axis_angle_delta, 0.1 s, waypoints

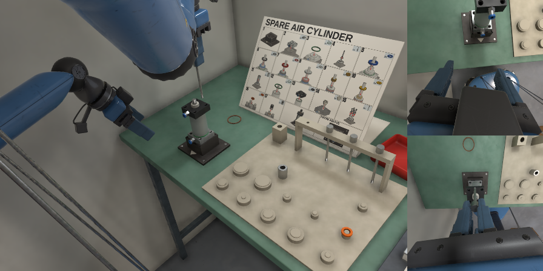R 524 140 1079, 0 -1 -100, 3 -100 1, 15. L 354 205 954, 46 -20 -86, -39 -92 0, 80. Base. Camera -8 -416 1431, 53 58 -61, 64 -75 -15

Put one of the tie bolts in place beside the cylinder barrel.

right position: -0.6 1.8 -0.2; rotation: 0.15 -0.03 0.99 4.6; gripper: 0.9
left position: 0.0 0.0 0.0
base: 0.0 0.1 0.0
